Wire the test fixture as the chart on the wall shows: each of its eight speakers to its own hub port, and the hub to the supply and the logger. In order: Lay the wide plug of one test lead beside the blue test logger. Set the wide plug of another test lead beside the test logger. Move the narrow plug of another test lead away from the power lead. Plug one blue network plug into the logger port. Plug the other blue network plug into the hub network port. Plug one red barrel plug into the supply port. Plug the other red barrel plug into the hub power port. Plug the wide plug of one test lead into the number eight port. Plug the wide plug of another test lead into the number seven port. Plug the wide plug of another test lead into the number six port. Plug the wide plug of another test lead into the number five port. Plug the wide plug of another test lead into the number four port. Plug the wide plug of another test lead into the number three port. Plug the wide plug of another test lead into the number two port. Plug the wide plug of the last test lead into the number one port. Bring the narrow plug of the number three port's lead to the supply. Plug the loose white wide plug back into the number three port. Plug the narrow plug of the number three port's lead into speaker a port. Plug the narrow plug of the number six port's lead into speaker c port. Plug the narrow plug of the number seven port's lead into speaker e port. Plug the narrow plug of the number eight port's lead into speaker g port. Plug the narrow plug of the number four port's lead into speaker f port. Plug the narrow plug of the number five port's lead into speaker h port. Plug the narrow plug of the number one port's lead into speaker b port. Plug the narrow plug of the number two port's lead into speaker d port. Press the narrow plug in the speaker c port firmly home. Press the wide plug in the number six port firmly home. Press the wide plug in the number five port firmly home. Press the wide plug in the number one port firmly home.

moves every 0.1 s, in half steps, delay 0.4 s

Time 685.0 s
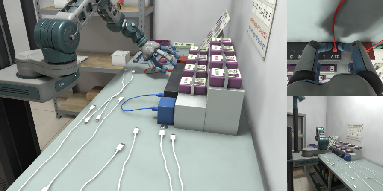C526 R530606550569570483565450557089t500475658i524500657m500583658r413500658e451518521

R500502500
hold
R500502500
hold
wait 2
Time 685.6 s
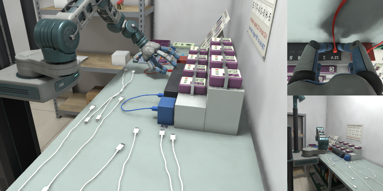C526 R530607550569570483565450557089t500475658i524500657m500583658r413500658e451519521

Rt500512500i493500501
hold
Rt500514498i493500500
Rt500509498i490500498
Rt500509497i489500497
Rt500512495i489500497
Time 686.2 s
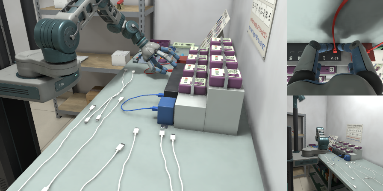C526 R530607550569570483565450557086t500478658i523500658m500583658r413500658e451519521

Rt500515493i488500495
Rt500517491i488500495
R503500499t500518489
Rt500518487
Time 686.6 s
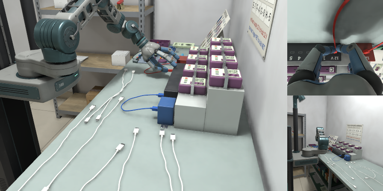C526 R529607550569570483565450557074t500490658i516500659m500583658r413500658e451519521

Rt500514488
hold
hold
Rt500486502i508500500
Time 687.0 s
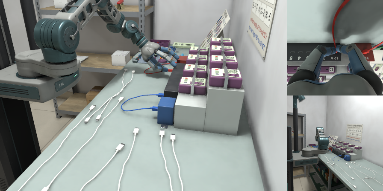C526 R529607551569570483565450557067t500497655i516500659m500583658r413500658e451519521

Rt500489500i507500500
Rt500490499i507500500
Rt500485503
Rt500490504i501500499
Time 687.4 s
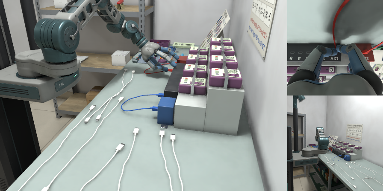C526 R529607551569571483565450557067t500497653i515500659m500583658r413500658e451519521

Rt500495504i499500499
Ri499500499
hold
hold
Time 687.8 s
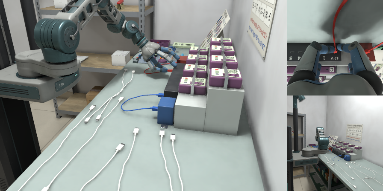C526 R530607550569570483565450557085t500479655i523500659m500583658r413500658e452519521

R500496500
R500494500
R500494500
hold
hold
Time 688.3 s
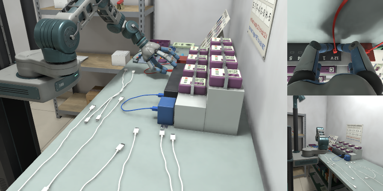C526 R530607550569570483565450557086t500478658i522500658m500583658r413500658e451518521

hold
Rt500507500i494500500
hold
hold
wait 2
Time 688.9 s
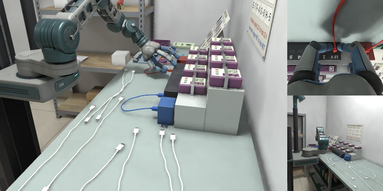C526 R530606550569570483565450557086t500478658i522500658m500583658r413500658e451518521

hold
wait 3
R501500498
R503500499
R505502498
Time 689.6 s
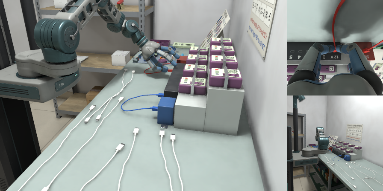C526 R530606550569570483565450557079t500484658i516500658m500583658r413500658e451518521

R508502497
R512500495
R514498494
R515498492i499500499
R516500490t500500499i497500498
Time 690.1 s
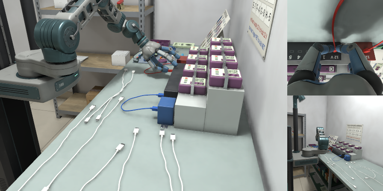C526 R531606550569570483565450557079t500484658i516500658m500583658r413500658e452518521

R516500490i493500497
R516500490i490500496
R511500492t500502499i486500494
R503500499
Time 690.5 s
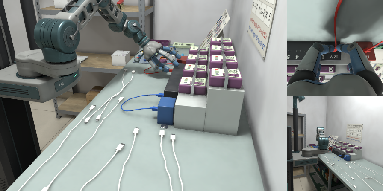C526 R532606550569571484565450557080t500484658i520500658m500583658r413500658e453518520

hold
hold
R501498498
Rt500506499i497500499
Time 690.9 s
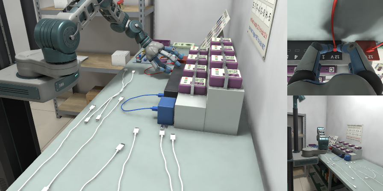C526 R534606549569570483565450557083t500481658i518500658m500583658r413500658e454518520

Rt500509498i495500499
Rt500512497i493500498
Rt500514495i490500496
Rt500515493i487500494
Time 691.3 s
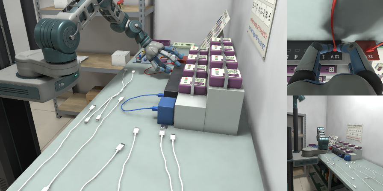C526 R534606549569570483565450557083t500481658i518500658m500583658r413500658e454519520

Rt500515491i484500492
hold
Rt500514496i487500496
Rt500514496
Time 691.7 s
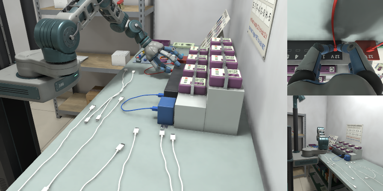C526 R534606549569570483565450557080t500484659i519500659m500583658r413500658e454518520

Ri486500495
Rt500514494i485500494
hold
hold
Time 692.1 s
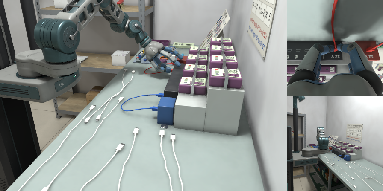C526 R533606549569570483565450557079t500485660i521500661m500583658r413500658e454518520

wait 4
R506502501
R509502500
R512500499
R514500498
R518500496
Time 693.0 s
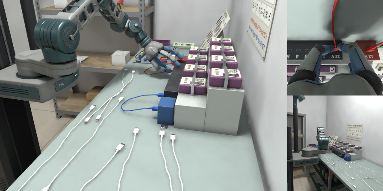C526 R533606549569570483566450557078t500486660i521500661m500583658r413500658e454518520

R521500495
R520502497e508510497
R511502501e501510494
Re502504496
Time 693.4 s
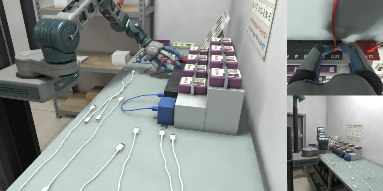C526 R534606548569571483565450557077t500487659i522500661m500583658r413500658e454518520

hold
hold
hold
R508502502
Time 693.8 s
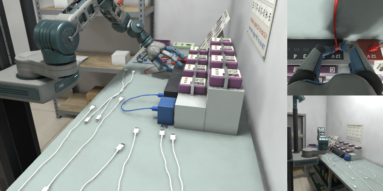C526 R536606548569571483566450557074t500490658i523500662m500583658r413500658e455519519

R505502503
hold
R504502505
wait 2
Rt500489498i508500500
Ri509500500
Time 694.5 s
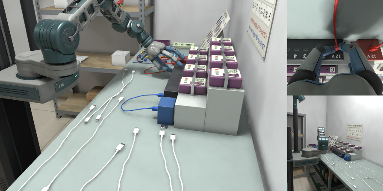C526 R536606548569571483566450557074t500490658i523500662m500583658r413500658e455519519

R503502504t500489498i509500500
Rt500489497i504500501
Rt500486501i499500500
Rt500491503i498500498
Rt500497503i501500498
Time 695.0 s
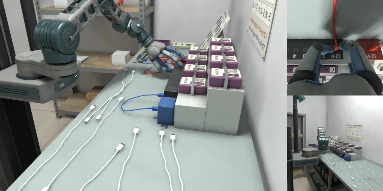C526 R536606548569570483565450557083t500481656i529500662m500583658r413500658e455519519

hold
Rt500502500i501500498
Ri499500497
hold
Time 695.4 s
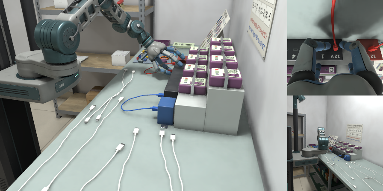C526 R536606548569570483565450557096t500468657i530500661m500583658r413500658e455519519

hold
R497494501
R496488500
R493478501501500507500
R493472501503500515500
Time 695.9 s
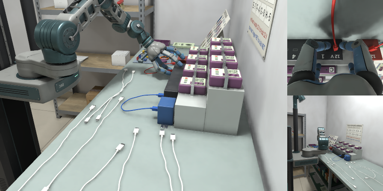C526 R536606548569570483565450557094t500470658i531500658m500583658r413500658e455519519

R495466502508500529500
R497466501510502541500
R501468503512500547500
R501470503512500547500
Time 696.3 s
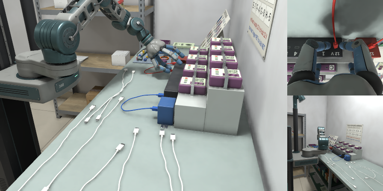C526 R535602549565574484568452556094t500470658i530500658m500583658r413500658e455516517

R500476500510500537500
R500484500505500525500
R500492500503500513500
hold
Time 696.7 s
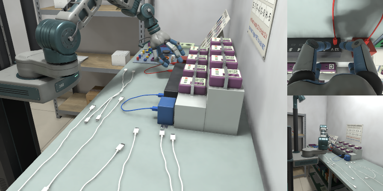C526 R534597549543589489578468553094t500470658i531500658m500583658r413500658e459510512

hold
R493504501499500497500t500505500i495500500m500494500r506500500
R479510505499500493500m500488500r512500500
R464516509497500487500t500505500i495500500m500488500r511500500
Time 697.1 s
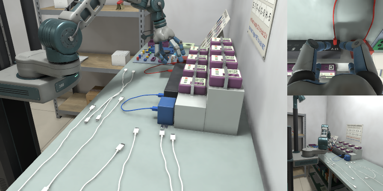C526 R533594549529595492583479552094t500470658i530500658m500583658r413500658e464509509

R456518511496500482500t500505500i495500500m500488500r511500500e461500507
R461516509497500485500i495500500m500488500r511500500e462506508
R472512506497500489500m500488500r511500500e473500504
R486506502m500488500r511500500e488496505
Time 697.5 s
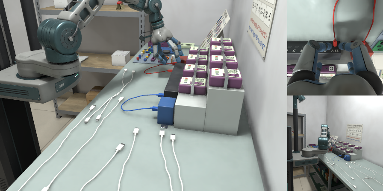C526 R529596550534594492581475552080t500475658i526500658m500573658r423500658e461508509

Rm500488500r511500500e496498503
R500500500m500488500r511500500
Rm500488500r511500500
Rm500488500r512500500
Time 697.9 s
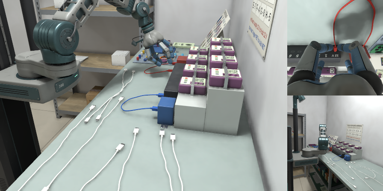C526 R524598551542590490579470553064t500478658i522500658m500561658r434500658e456509511

Rm500488500r512500500
Rm500487500r513500500
Rm500487500r513500500
Rm500487500r513500500
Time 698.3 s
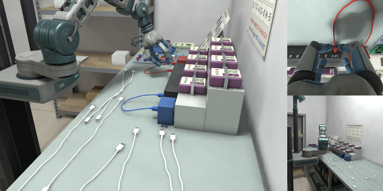C526 R523598552541590490579470553049t500478658i521500658m500547658r447500658e455509511

Rm500488500r513500500
Rm500494500r513500500
Rt500502499i498500499m500498499r503500499
Rt500501500i501500500m500498500r505500500
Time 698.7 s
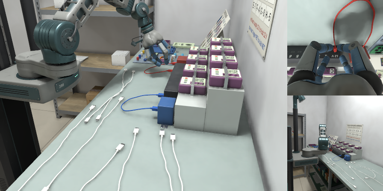C526 R523598552541590490579470553032t500478658i521500658m500529658r465500658e455509511

Ri501500500m500498500r504500500
Rt500499500i501500500
hold
hold
R500506500
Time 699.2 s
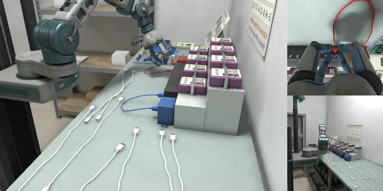C526 R523598552541590490579470553024t500479657i521500657m500523658r475500658e455509511

R502512501
R503522499
R504528500
R504532497
R504532497
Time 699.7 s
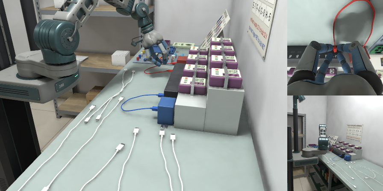C526 R523599552541590490579470553024t500479657i521500657m500521658r478500658e456509511

R504526497
R503520499
R500512500
R500506500
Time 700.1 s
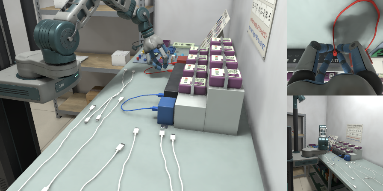C526 R524605551541590489579470553024t500479657i521500657m500521658r478500658e457512513

R500504500
hold
R500500500
hold
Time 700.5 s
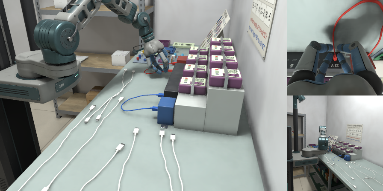C526 R525609551541590490579470553024t500479657i521500657m500521658r478500658e458514513

hold
R502500496
R505500496
hold
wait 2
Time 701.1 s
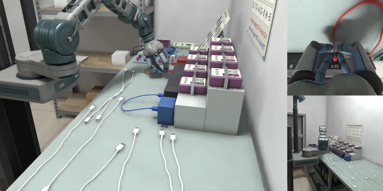C526 R525609551541590490579470553024t500479657i521500657m500521658r478500658e458514513

Rm500492500r508500500
hold
hold
hold
hold
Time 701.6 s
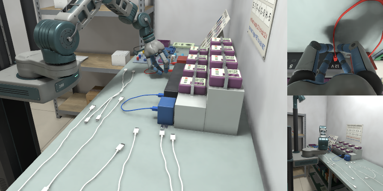C526 R525609551541590490579470553024t500479657i521500657m500521658r478500658e458514513

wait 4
R501500498
R504500497
R508500497
R511500497
